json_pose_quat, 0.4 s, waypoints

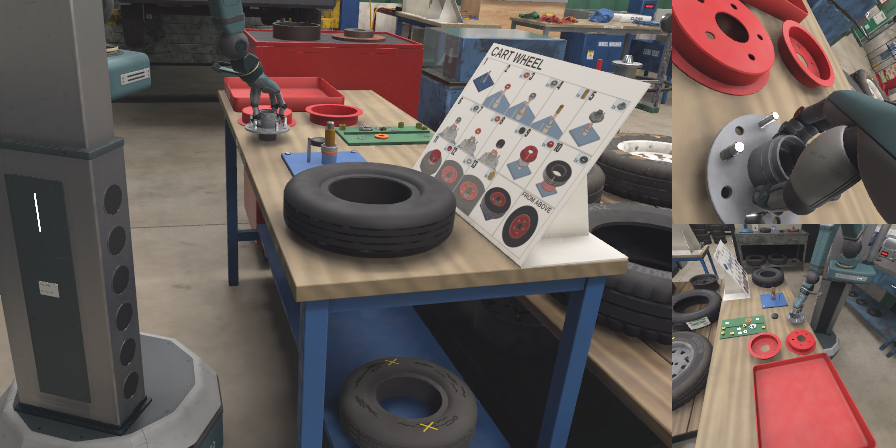R 459 -253 853, -4 -7 -100, 89 -46 0, 45, tips 15 17 125, 24 77 126, 6 77 126. Base. Camera -1130 -848 1261, 90 22 -39, 26 -97 5
{"arm": {"position": [0.459, -0.253, 0.853], "rotation": [0.021, 0.853, 0.520, -0.036], "gripper": 0.045, "thumb": [0.015, 0.017, 0.125], "index": [0.024, 0.077, 0.126], "middle": [0.006, 0.077, 0.126]}, "base": [0.000, 0.000, 0.000]}

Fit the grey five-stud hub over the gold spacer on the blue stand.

{"arm": {"position": [0.458, -0.254, 0.864], "gripper": 0.027, "thumb": [0.018, 0.052, 0.115], "index": [0.022, 0.058, 0.122], "middle": [0.006, 0.060, 0.121]}}
